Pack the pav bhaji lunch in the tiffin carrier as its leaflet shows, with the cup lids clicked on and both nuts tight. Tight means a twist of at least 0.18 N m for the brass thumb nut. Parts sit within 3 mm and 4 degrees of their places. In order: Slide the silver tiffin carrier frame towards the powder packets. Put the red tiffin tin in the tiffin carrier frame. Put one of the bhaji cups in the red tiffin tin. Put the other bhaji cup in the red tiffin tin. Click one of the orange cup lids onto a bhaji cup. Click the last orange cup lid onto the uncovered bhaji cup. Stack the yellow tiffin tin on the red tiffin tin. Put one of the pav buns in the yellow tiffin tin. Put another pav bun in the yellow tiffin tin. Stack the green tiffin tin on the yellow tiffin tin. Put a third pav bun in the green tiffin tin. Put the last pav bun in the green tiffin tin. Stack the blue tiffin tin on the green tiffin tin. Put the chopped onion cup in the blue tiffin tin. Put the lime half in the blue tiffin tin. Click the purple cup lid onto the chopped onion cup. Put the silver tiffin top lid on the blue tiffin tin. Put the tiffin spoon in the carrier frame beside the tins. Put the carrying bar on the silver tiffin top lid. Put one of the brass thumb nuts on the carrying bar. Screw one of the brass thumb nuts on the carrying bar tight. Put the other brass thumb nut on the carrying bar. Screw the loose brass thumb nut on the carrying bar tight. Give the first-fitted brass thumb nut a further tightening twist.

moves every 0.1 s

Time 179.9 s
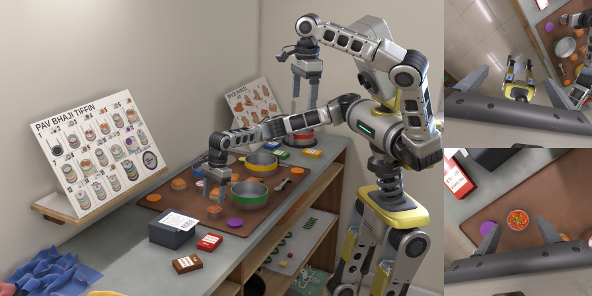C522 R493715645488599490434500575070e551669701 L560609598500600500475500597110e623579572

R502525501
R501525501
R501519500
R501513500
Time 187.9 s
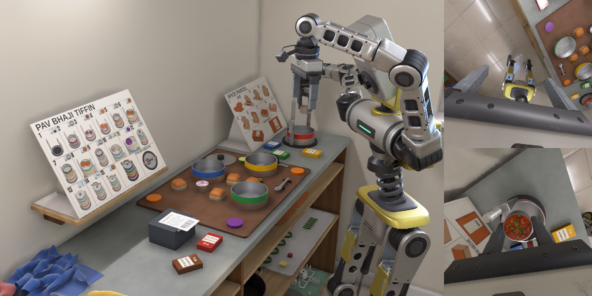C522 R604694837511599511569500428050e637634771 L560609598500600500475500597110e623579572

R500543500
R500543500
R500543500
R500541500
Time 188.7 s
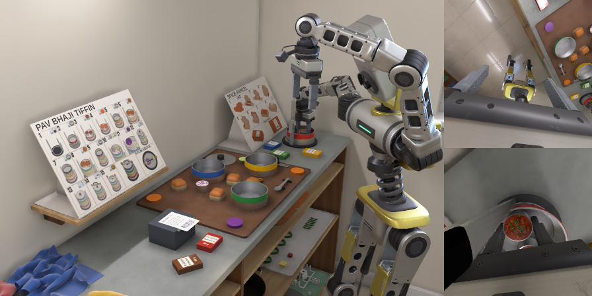C522 R604726837511599511569500428050e632647773 L560609598500600500475500597110e623579572

R500505500
hold
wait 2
R500500500
hold
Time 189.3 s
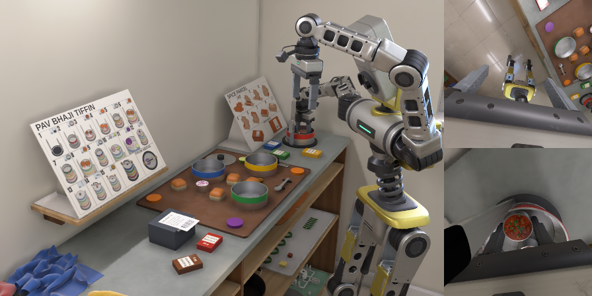C522 R604727837511599511569500428050e632647773 L560609597500600500475500597110e623579572

hold
hold
R500501501500500500510
hold
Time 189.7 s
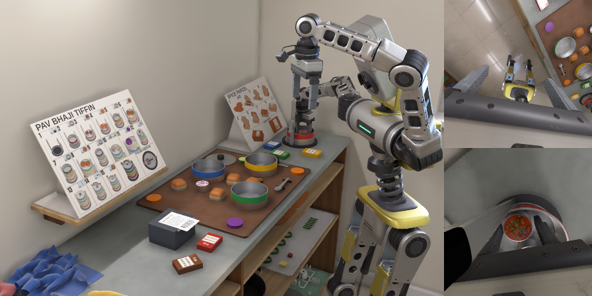C522 R604727837511599511569500428061e632647773 L560609597500600500475500597110e623579572

hold
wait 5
R501500500
hold
hold
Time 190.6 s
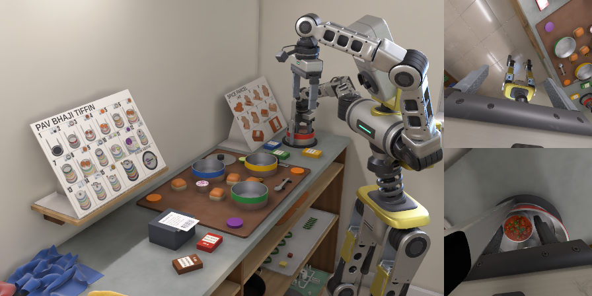C522 R604727837511599511569500428060e632647773 L560609598500600500475500597110e623579572

R500499500500500500460
R500499500500500500460
R500500500500500500460
R500501500500500500490
R500500500500500500490
R500500500500500500490
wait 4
R500499500
hold
R499499499
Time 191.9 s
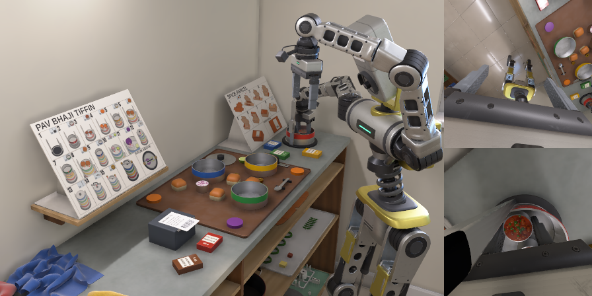C522 R604726837511599511569500428050e632647773 L560609598500600500475500597110e623579572

R499499498
R500501498
R500503499
hold
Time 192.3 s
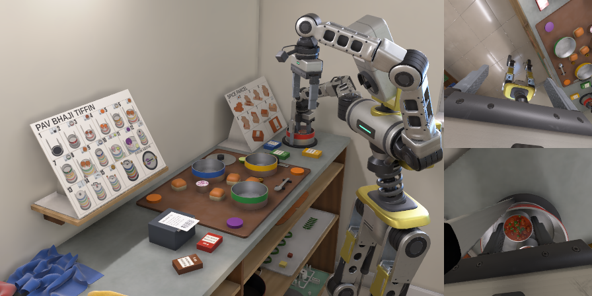C522 R604727837511599511569500428050e632647773 L560609597500600500475500597110e623579572

hold
R499501500500500500510
hold
R500501500
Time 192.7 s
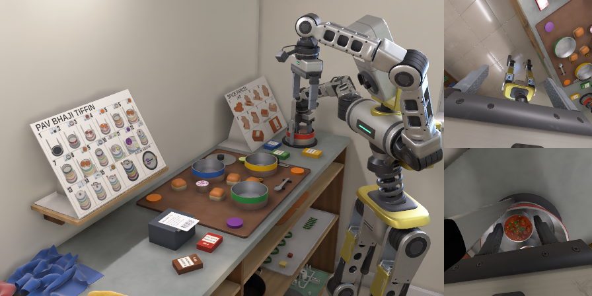C522 R603727837511599511569500428060e632647773 L560609598500600500475500597110e623579572

hold
hold
hold
R500484500
R500466500
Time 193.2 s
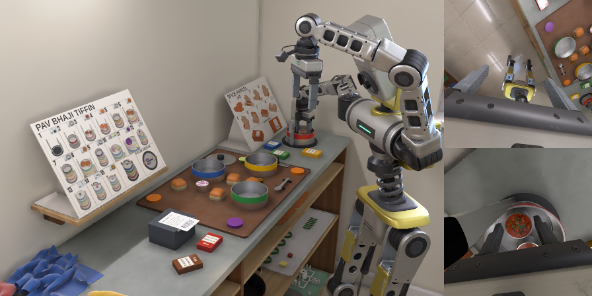C522 R603722837511599511569500428060e633646773 L560609598500600500475500597110e623579572

R501454500
R500448500
R500446500
R500445500
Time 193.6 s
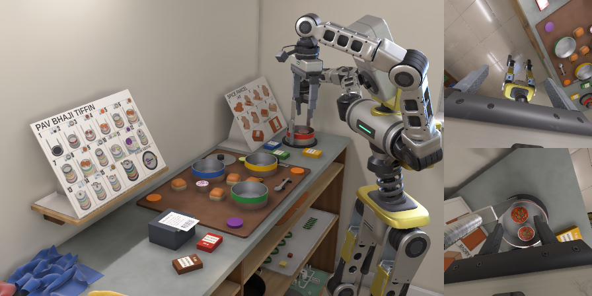C522 R603699837511599511569500428060e637637771 L560609598500600500475500597110e623579572

R500445500
R500445500
R500446497500498500500
R498449492500494500500
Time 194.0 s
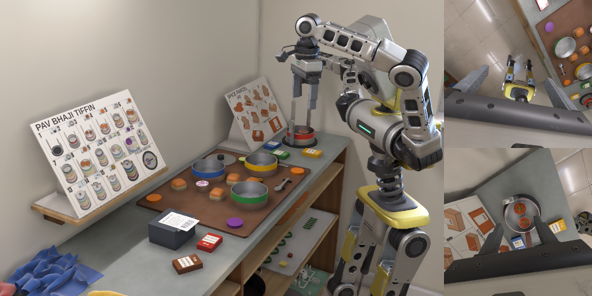C522 R603675836511599512571501430060e637628770 L560609598500600500475500597110e623579572

R495460478500484500500
R492473463499474499513
R490486454499468500500
R489496451500465500500
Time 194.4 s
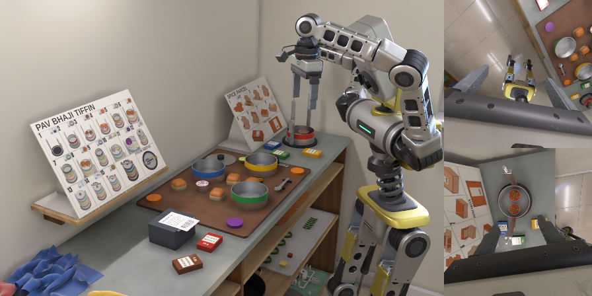C522 R599665819506599515593500464073e648622765 L560609598500600500475500597110e623579572

R489502451500465500500
R489505452499465500500
R489509453498465500500
R489514455498464500500
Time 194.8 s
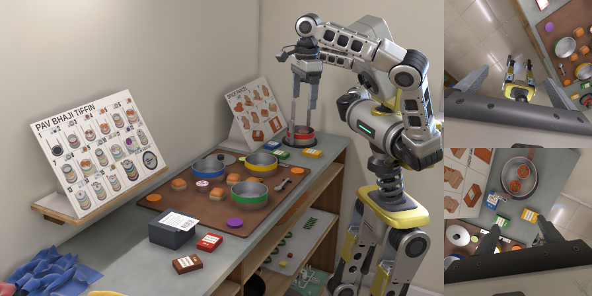C522 R595666801499599517600500509073e659625760 L560609598500600500475500597110e623579572

R490520456499464500500
R490525457499465500500e513528499
R490529460499465500500e509531501
R490532461499465500500e508524499
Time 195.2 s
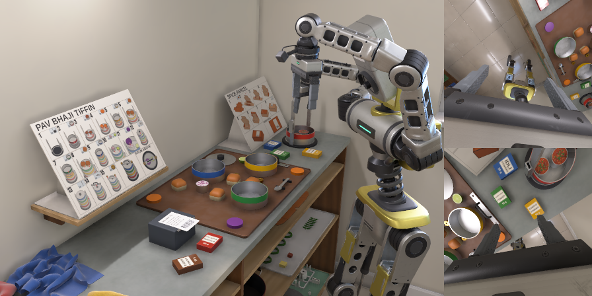C522 R591677783490599513580500560073e665635759 L560609598500600500475500597110e623579572

R491533461499465500500e507518498
R492532461500465500500e503516499
R492533462500466500500
R492533462500466500500
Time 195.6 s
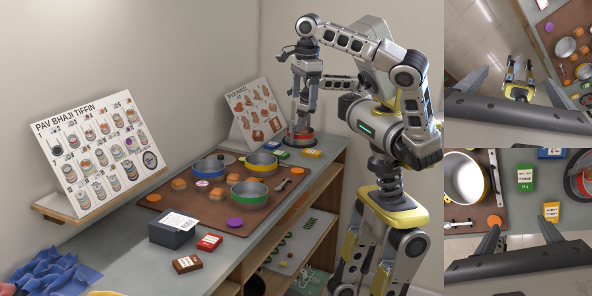C522 R587692765485599507538499593073e667642758 L560609598500600500475500597110e623579572

R492533462499465500500
R492533461499465500500
R493533462500466500500
R493531464500467500500
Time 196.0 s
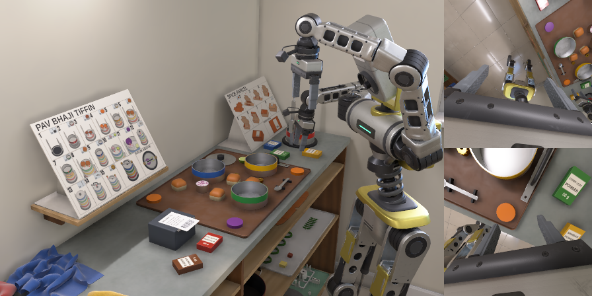C522 R583709746485599497479500598073e663644761 L560609598500600500475500597110e623579572

R495525470500473500500
R497517479500481500500
R498509489500491500500
hold
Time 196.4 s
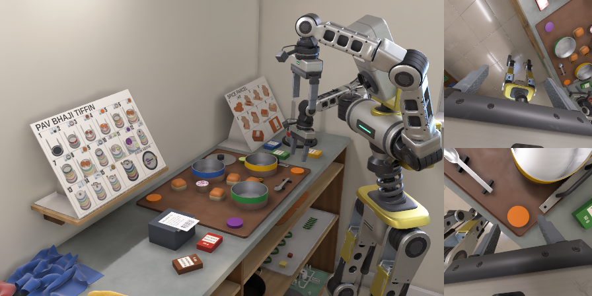C522 R581715738486599494456499590073e655644766 L560609598500600500475500597110e623579572

R500500500499500500500
hold
hold
R501510500501500500492e499505501
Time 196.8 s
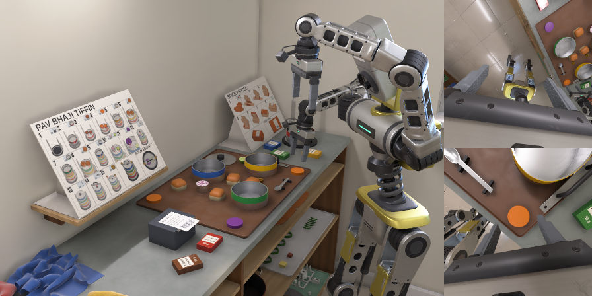C522 R582716738486599493456500590073e656644765 L560609598500600500475500597110e623579572

R501521500
R501527500
R501528500
R501522500
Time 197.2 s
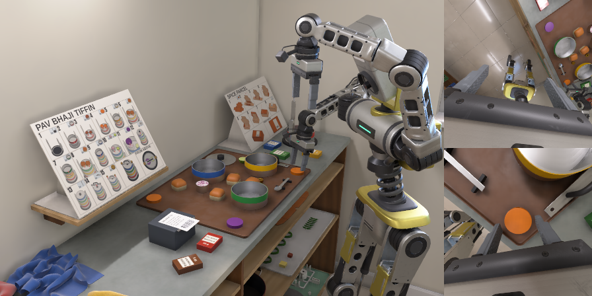C522 R582727738486599493456500590065e652645767 L560609598500600500475500597110e623579572

R501515500
R500511500e497504502
R500508500e498504502
Re499503499
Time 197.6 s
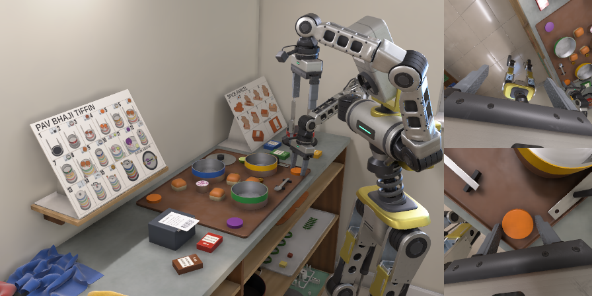C522 R582732738486599493456500590065e650647768 L560609598500600500475500597110e623580572

R500501500
hold
R499500500500500500460
R500500500500500500460
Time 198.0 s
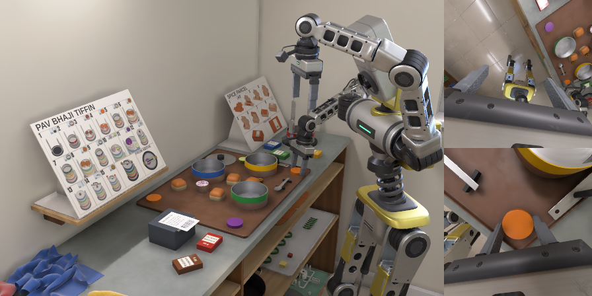C522 R582732738486599494456500590057e650647768 L560609598500600500475500597110e623579572

R500500500500500500460
R500500500500500500490
R500500500500500500490
R500500500500500500490
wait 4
R500484501
R500466502e515492493 Le500500499
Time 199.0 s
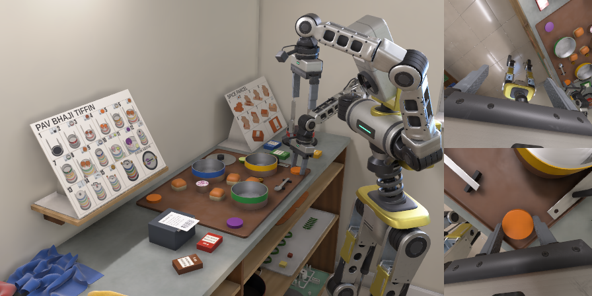C522 R582729739486599493456500590057e651646768 L560609598500600500475500597110e623579572

R502456506500499500500e521492490 Le499500499
R502451512e521491488
R503452521500498500500e520491488
R504455528500496500500e516494489
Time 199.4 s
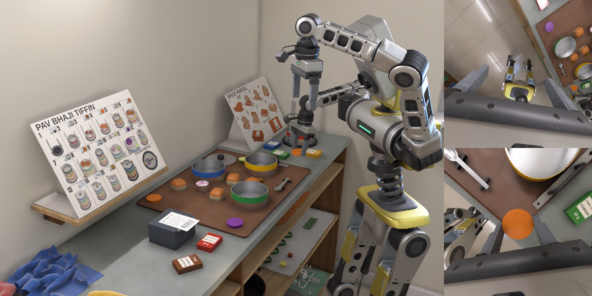C522 R583711742486599494455499589057e660642763 L560609598500600500475500597110e623579571

R504457533500495500500e513496492 Le501501501
R504459536500496500500e508497494
R505460537500496499500e502497498
R505460538500495499500
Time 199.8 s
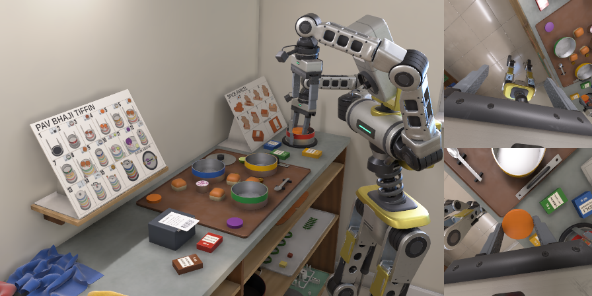C522 R585690759487599492448499586057e664641760 L560609598500600500475500597110e623579572

R505461538500495500500
R505462538500496500500
R505464540500496500500
R505469544500495500500
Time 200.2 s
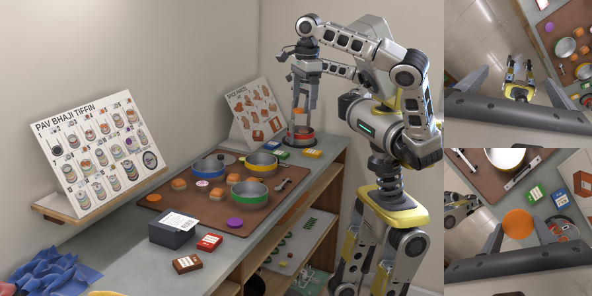C522 R587673776487599491442500582057e661637762 L560609598500600500475500597110e623578571

R506476548500495500500
R506483551501495500500
R506491553501495500500
R506497553501496500500e477488508
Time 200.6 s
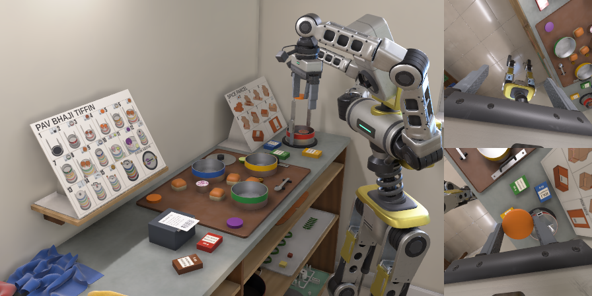C522 R590665798487599489436500577057e653633766 L560609598500600500475500597110e623578571

R506500554501496500500e472485508
R506501553502496499500e467485508
R506502543502497499500e469490507
R504502531502498500500e474496506
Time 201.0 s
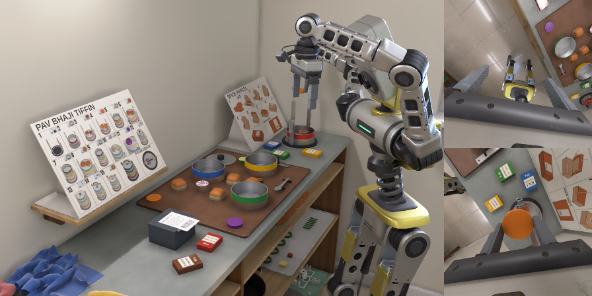C522 R592665818488599489432500573057e640628769 L560609598500600500475500597110e623579572

R502501516501499500500
R501501505
hold
hold
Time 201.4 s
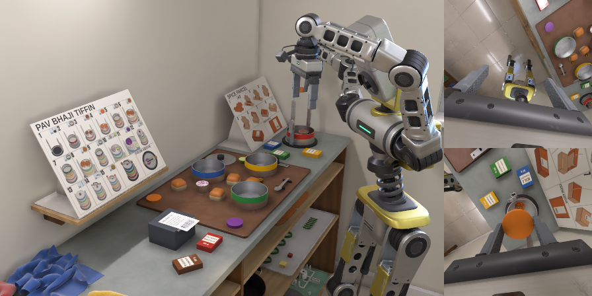C522 R593665824488599489431500572057e636628770 L560609598500600500475500597110e623579572

R500514500
R500529500
R500537501
R500540500
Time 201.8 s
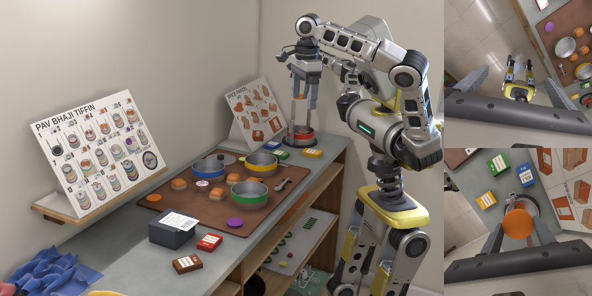C522 R593676824489599489431500572057e638632770 L560609598500600500475500597110e623579572

R500541500
R501541500
R500541500
R500540500
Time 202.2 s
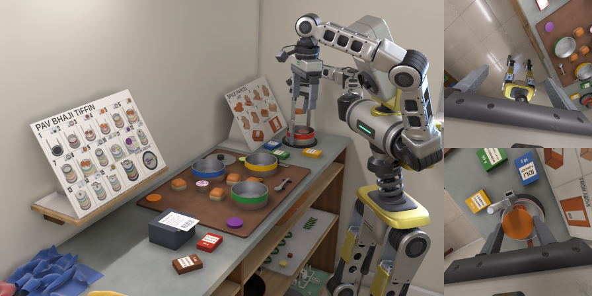C522 R593695824489599489431500572057e641640771 L560609598500600500475500597110e623579572

R500534500
R500525500
R500513500
hold
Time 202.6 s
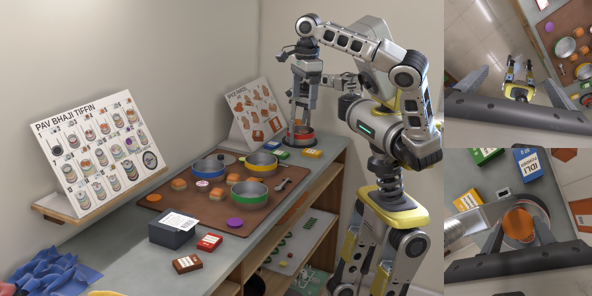C522 R593706824488599489431500572057e641644771 L560609598500600500475500597110e623579572

hold
hold
R500510500
R500521500
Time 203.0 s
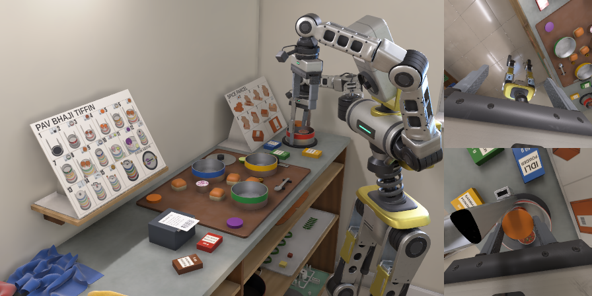C522 R593709824489599489431500572057e640645771 L560609597500600500475500597110e623579572

R499526500
R499526500
R500522500
R500516500
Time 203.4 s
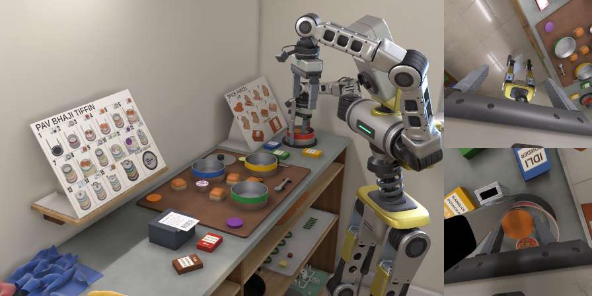C522 R593720824489599489431500572057e639649772 L560609598500600500475500597110e623579572

R500511500
R500509500
R501508500
R500509501
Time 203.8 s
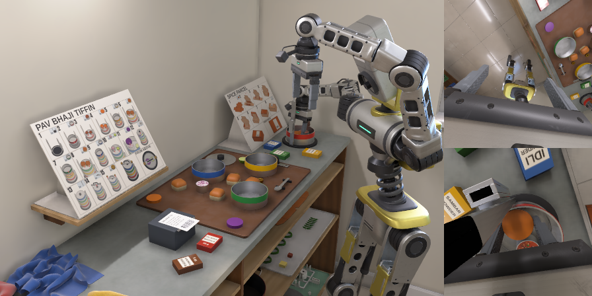C522 R593722824488599490431499572057e638651772 L560609597500600500475500597110e623579572

R501511501
R501514501
hold
hold
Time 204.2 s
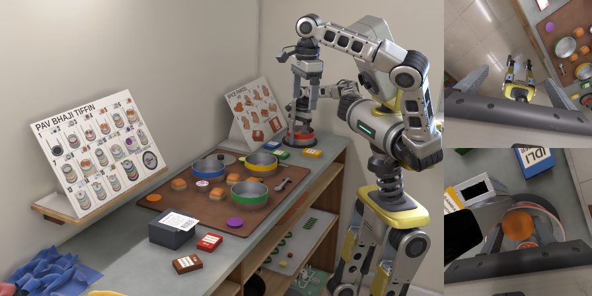C522 R593724824488599489431499572057e638652772 L560610597500600500475500597110e623579572

R500503500
R500499500
R500499501
R500499501
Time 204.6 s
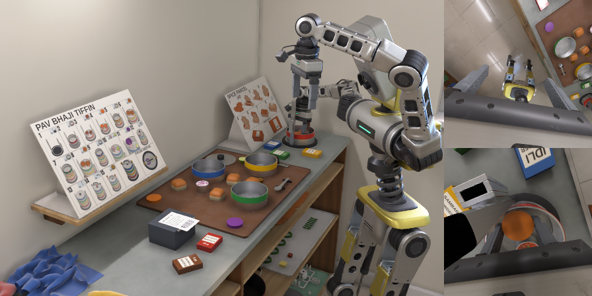C522 R593724824489599489431500572057e638651772 L560609598500600500475500597110e623579572

hold
hold
R500499500500500500510
R500499500500500500509
hold
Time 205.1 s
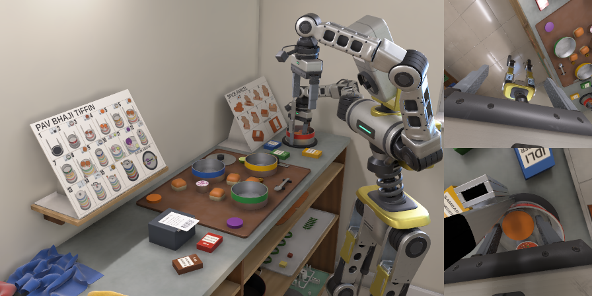C522 R593723824489599489431500572066e638651772 L560609598500600500475500597110e623579572

hold
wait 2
R500486500
R500470500
R501458499
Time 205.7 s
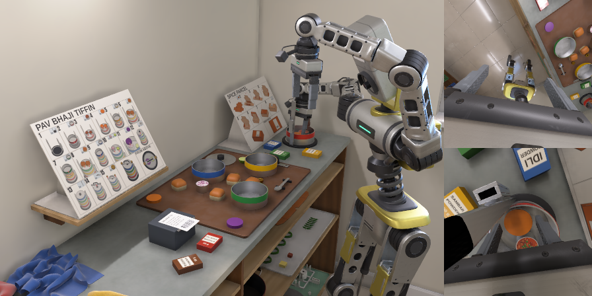C522 R593719824488599489431500572066e639648771 L560609598500600500475500597110e623579572

R501452499
R500449500e503478498
R499449500e499478499
R500449500
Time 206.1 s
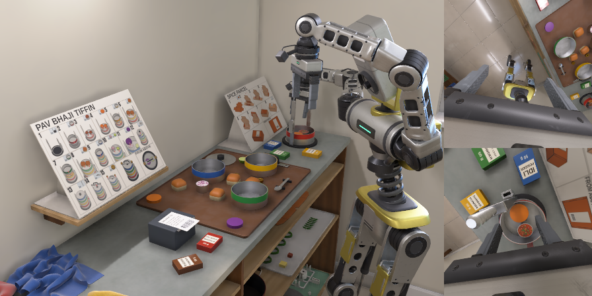C522 R593695824489599490431500572066e641639771 L560609598500600500475500597110e623579572

R500449500
R500450500
R500452500
R500462499
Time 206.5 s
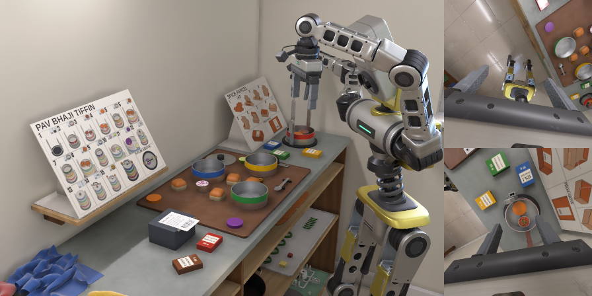C522 R593675824489599490431500572066e638631770 L560609598500600500475500597110e623579572

R500474499
R500487500
hold
R500500501
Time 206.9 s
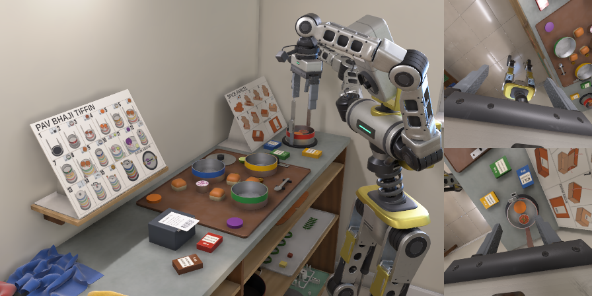C522 R593665824489599489431500572066e636628770 L560609598500600500475500597110e623579572

hold
R500500500
B500500501
B500500510
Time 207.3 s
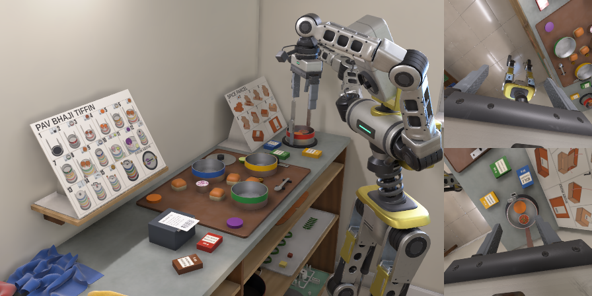C522 R593665824489599489431500572066e636628770 L560609598500600500475500597110e623579572

B500500527
R498500499 L500500499 B500500544
B500500555
B500500558
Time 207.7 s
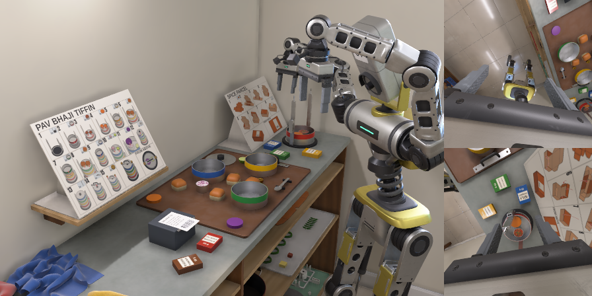C522 R576665818490599488424500565066e621628768 L566609589500600500466500594110e633579569

R500500500 B500500554
L501500500 B500500544
L500500500 B500500528
R501500501
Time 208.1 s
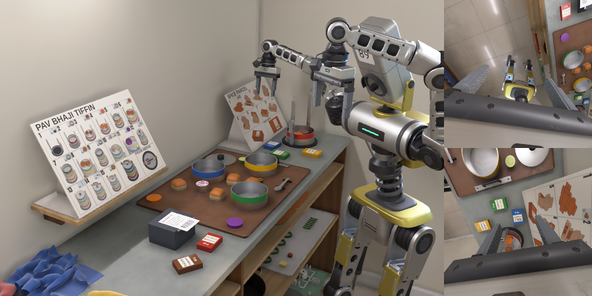C522 R549665804492599487415500552066e605628763 L576609576499600500451500587110e644579568

R502500502 L499500502
hold
L500500500
hold
